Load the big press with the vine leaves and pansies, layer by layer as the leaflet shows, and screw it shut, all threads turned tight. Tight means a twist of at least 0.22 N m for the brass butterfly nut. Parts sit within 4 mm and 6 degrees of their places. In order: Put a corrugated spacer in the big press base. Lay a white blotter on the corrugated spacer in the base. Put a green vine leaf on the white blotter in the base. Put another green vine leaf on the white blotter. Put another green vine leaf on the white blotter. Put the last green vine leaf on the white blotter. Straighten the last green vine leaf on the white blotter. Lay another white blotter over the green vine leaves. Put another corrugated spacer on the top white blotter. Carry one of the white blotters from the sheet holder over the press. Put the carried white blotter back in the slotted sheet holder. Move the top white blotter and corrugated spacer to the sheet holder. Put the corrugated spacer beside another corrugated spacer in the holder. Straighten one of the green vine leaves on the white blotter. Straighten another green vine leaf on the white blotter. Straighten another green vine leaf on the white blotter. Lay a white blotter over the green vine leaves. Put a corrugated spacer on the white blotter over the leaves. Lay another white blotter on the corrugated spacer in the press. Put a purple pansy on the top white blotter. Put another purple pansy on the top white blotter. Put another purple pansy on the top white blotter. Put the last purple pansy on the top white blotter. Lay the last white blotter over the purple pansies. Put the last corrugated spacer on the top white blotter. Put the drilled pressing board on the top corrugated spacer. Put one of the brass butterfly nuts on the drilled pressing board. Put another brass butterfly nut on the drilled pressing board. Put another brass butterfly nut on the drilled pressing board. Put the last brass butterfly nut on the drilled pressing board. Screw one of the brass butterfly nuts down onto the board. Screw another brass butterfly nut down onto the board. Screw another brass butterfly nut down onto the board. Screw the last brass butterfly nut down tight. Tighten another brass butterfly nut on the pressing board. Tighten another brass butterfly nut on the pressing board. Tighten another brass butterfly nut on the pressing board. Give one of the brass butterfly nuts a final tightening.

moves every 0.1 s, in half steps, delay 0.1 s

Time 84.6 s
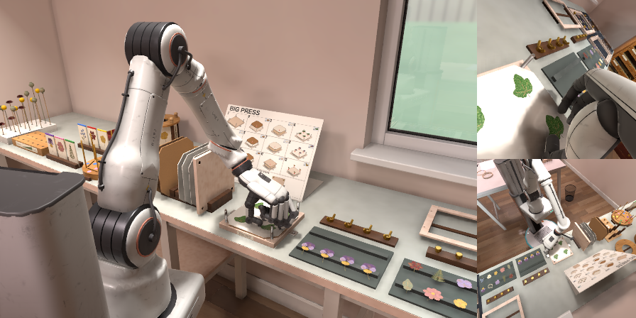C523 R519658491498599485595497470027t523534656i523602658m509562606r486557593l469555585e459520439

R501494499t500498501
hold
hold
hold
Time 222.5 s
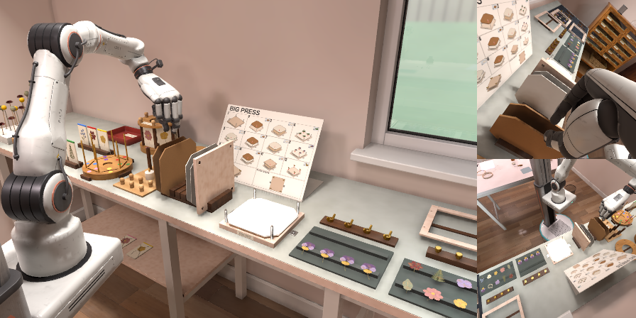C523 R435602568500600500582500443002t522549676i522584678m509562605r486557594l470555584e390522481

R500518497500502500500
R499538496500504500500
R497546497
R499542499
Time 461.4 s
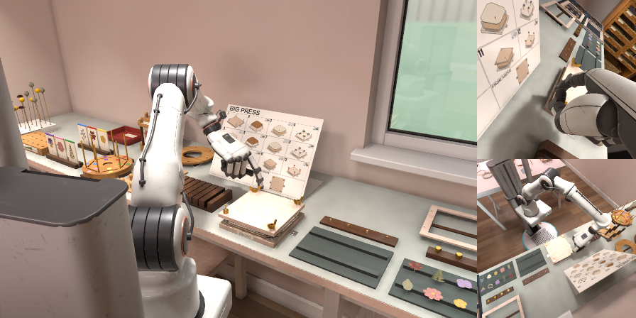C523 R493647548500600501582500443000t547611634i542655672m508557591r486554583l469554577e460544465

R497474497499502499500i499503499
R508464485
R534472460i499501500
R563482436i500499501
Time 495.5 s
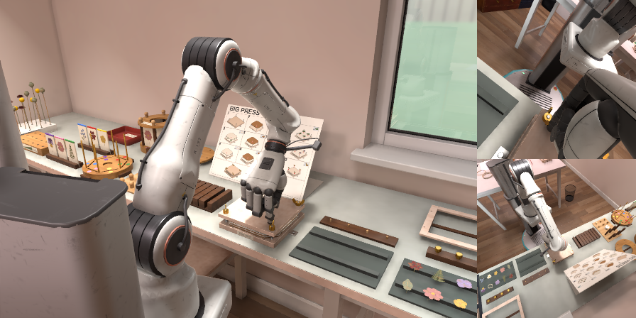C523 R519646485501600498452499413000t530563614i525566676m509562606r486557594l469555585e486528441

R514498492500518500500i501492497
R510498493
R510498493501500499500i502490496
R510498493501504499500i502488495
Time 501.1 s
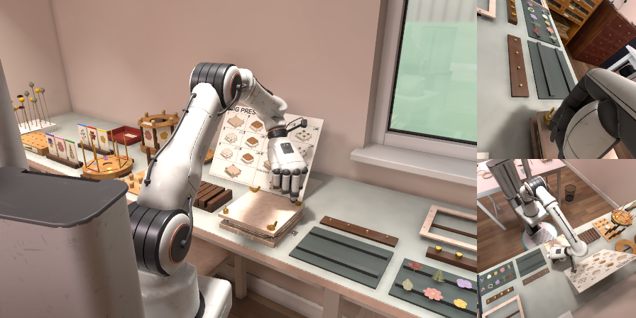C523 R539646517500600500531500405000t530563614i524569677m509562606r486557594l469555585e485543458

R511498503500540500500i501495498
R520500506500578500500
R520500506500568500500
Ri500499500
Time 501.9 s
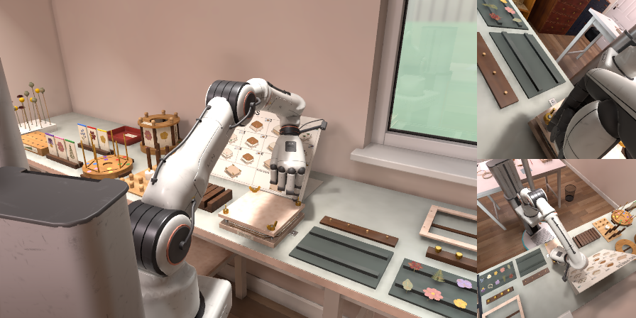C523 R541646518500600499490499401000t530563614i525567676m509562606r486557594l469555585e493554463

R514498498500544500500
R523498498500580500500
R523500498500560500500
R514500495i500501500
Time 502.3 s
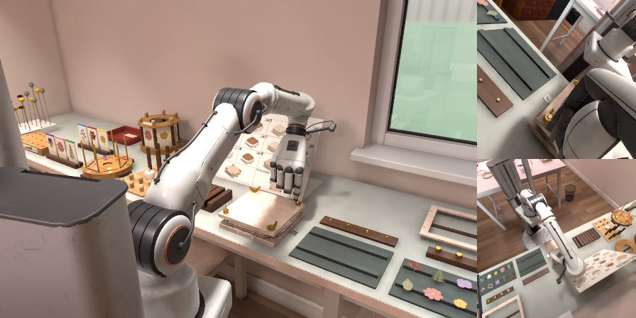C523 R542646518501600499461499408000t530563614i525567676m509562606r486557594l469555585e499561464

R507500493501504501500
hold
Ri499502501
R509500495500506500500
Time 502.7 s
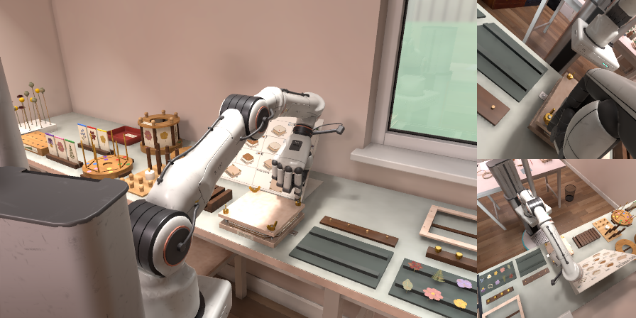C523 R543646518500600499452499412000t530563614i525567676m509562606r486557594l469555585e501563464

R514500492500536500500
R519500488499564499500
R517500486500548500500
R512500489500518500500
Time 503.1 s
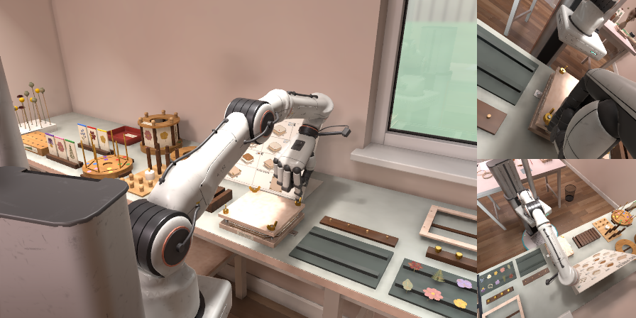C523 R544646518500600499437499422000t530563614i525567677m509562606r486557594l469555585e505565462

R507500490501504499500
Ri499503501
hold
R507500490500504500500
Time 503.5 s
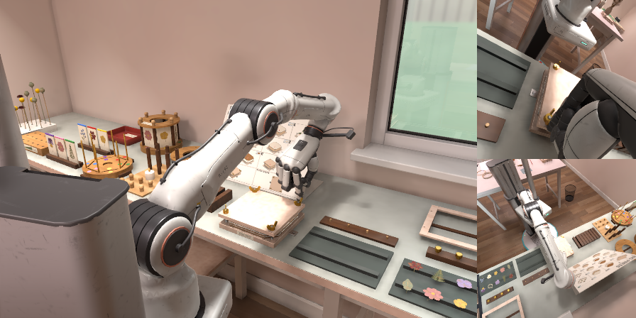C523 R545646518500600500426500433000t530563614i525567677m509562606r486557594l469555585e506565461

R510500488500524500500
R512500486500540500500
R512500486500530500500i499503501
R509500486500512500500
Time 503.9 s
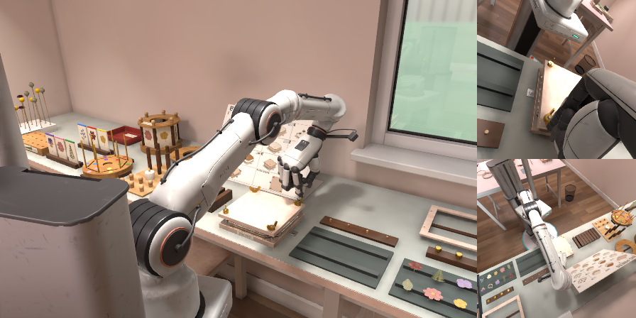C523 R546646518500600500416500445000t530563614i524567677m509562606r486557594l469555585e508564459

hold
hold
R494494497499502499500
R483486505
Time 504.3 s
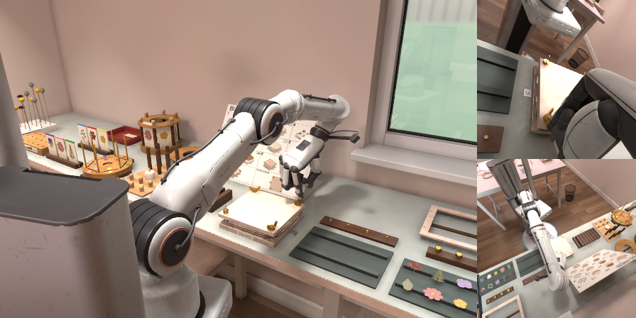C523 R546646518500600500414499449000t530563614i524568677m509562606r486557594l469555585e509564459

R484474504500488497500
R490466498503470497500i500499500
R496478490504448496500
R498492486503430494500i500498499
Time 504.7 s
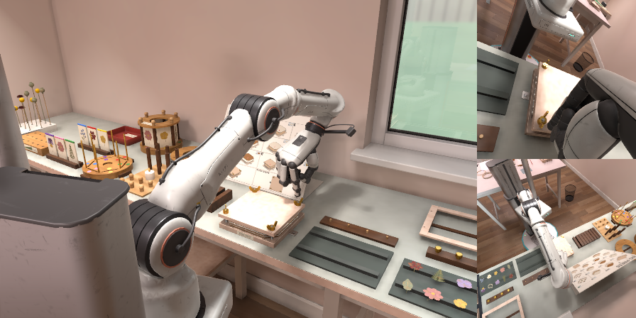C523 R544642518502600500419501441000t530563614i524570677m509562606r486557594l469555585e506561459

R499498484500414494500i500499500
R499498482500404494500
R501498480500402494500
R502498479499400496500
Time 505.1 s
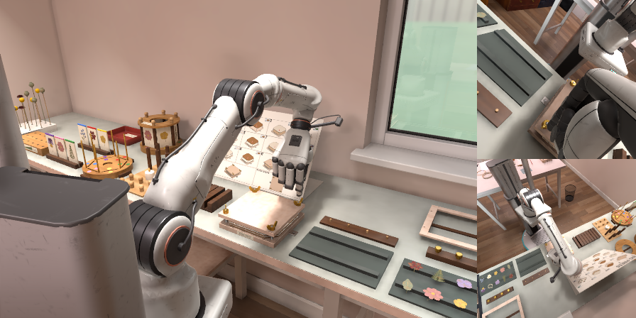C523 R544641516503600505468506405000t530563614i524568677m509562606r486557594l469555585e496551459

R502498479499400496500
R503498480497402494500
R502498482496402496500
R503498483494400497500
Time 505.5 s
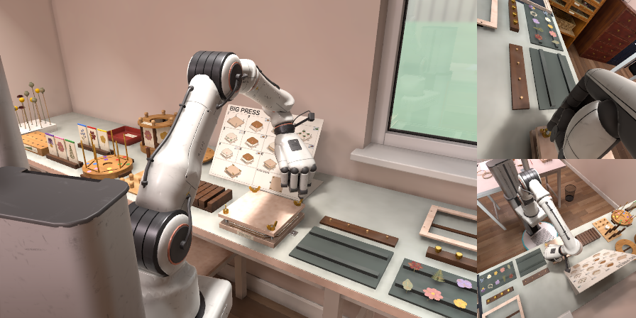C523 R545641512502600507541505409000t530563614i524568677m509562606r486557594l469555585e484534450

R503498483496400496500
R503498483497402497500
R501498483497404497500
R502498484497410497500
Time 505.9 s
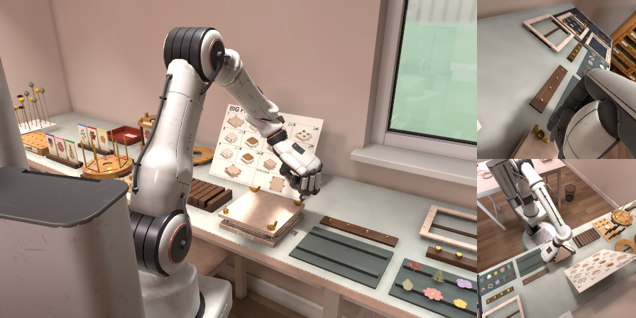C523 R546641509499600503592502461000t530563614i524568677m509562606r486557594l469555585e476522435

R500498486497422497500
R500498489497436497500
R500498492500454497500
R500498494501468499500
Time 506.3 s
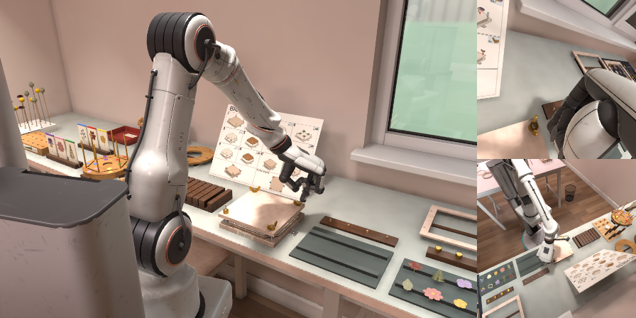C523 R546641507500600499598500519000t530563614i524568677m509562606r486557594l469555585e473516422

R500496494501482499500
R500498497
hold
hold
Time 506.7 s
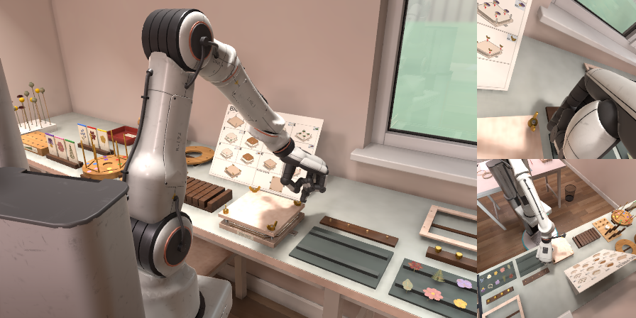C523 R546641506501600500594499534000t530563614i524568677m509562606r486557594l469555585e472514419

R500508500501500501500
R501520504
R500524506501500501500
R498520507
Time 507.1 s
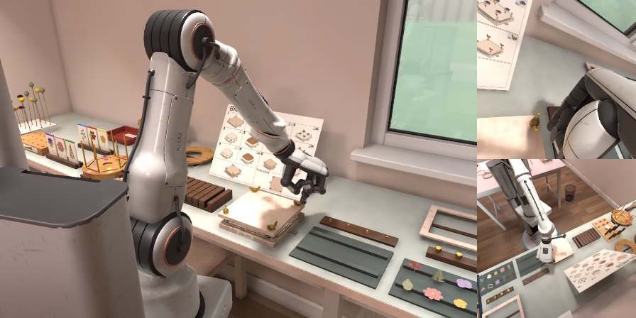C523 R546643507500600500594500534000t530563614i524568677m509562606r486557594l469555585e473515420

R489510505
R477502502501504501500
R476498503501520499500
R480498505500538500500
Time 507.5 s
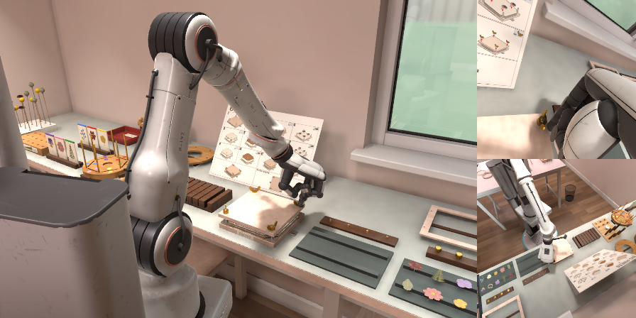C523 R544646508499600501594500533000t530563614i524568677m509562606r486557594l469555585e474516422

R484498509500548500500
R487500509500546500500i500499500
R491500508500528500500
R496500507499510501500
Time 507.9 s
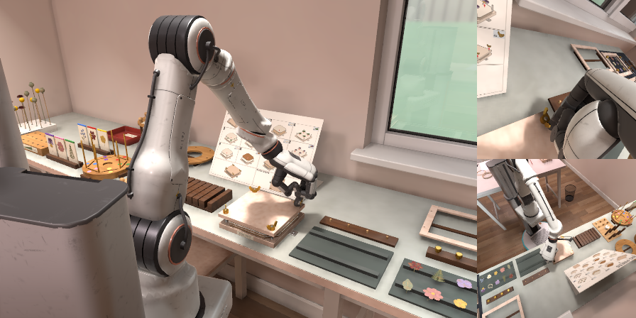C523 R541646509500600502600500506000t530563614i524571678m509562606r486557594l469555585e473518428

Ri501494498
Ri501494498
R496500507500504500500i501493498
R493500512500534500500
